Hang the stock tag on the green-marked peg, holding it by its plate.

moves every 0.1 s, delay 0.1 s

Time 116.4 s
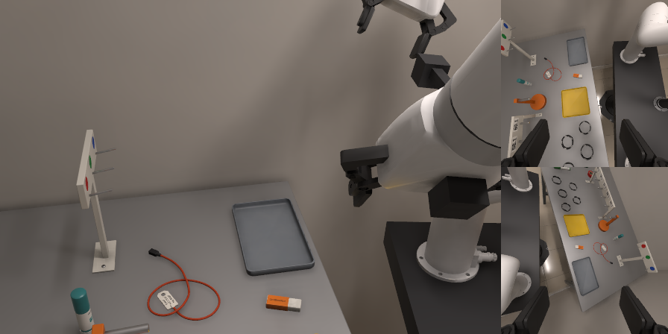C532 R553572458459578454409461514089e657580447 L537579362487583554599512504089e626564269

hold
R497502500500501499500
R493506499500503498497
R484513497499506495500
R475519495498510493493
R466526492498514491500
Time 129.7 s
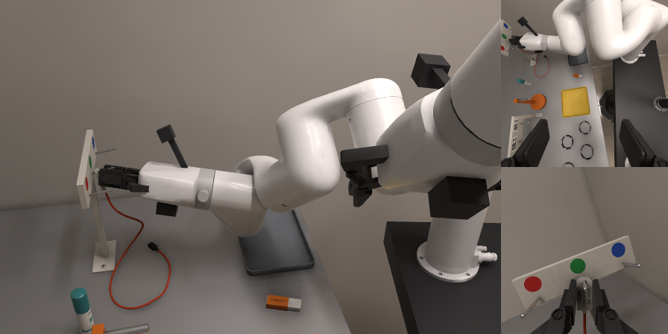C532 R433630450401484503497534594025e547598418 L537579362487583554599512504089e626564269

hold
R502499500
R506498501
R514496502500500500507
R525493504
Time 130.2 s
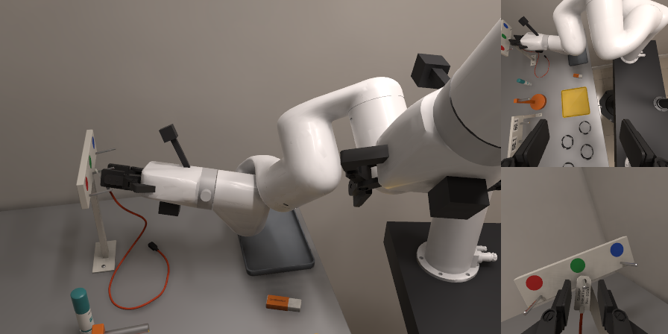C532 R434629450401484503497534594036e548598418 L537579362487583554599512504089e626564269

R533490505500500500512
R535486506e516475501
R530485505
R521487504
R512493502
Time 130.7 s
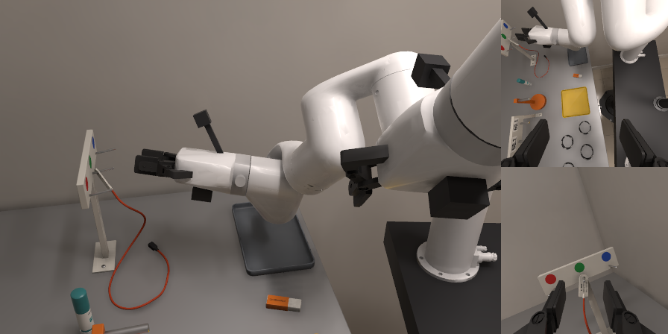C532 R451623453401485503498534594051e556586417 L537579362488583554599512504089e626564269

hold
R501499501
hold
hold
hold
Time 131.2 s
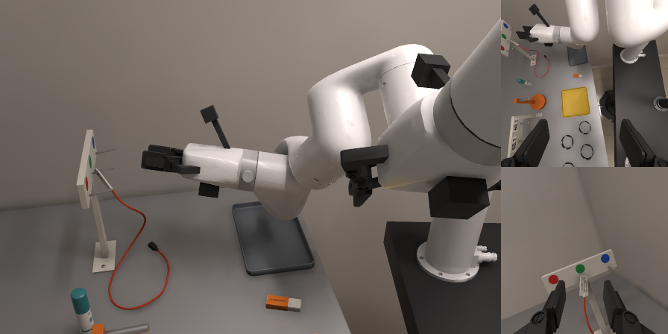C532 R452622454401484503498534594051e557585418 L537579362487583554599512504089e626564269

hold
hold
hold
hold
hold
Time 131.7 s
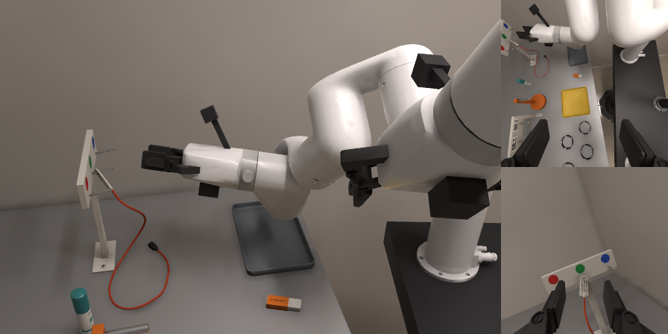C532 R452622454401484503498534594051e557585418 L537579362487583554599512504089e626564269

done
